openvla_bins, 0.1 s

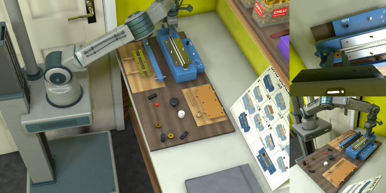R 128 -320 1950, 1 65 76, 12 75 -65, 24. Camera 1383, 0 -65 -76

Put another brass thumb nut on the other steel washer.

128 128 129 128 129 129 1
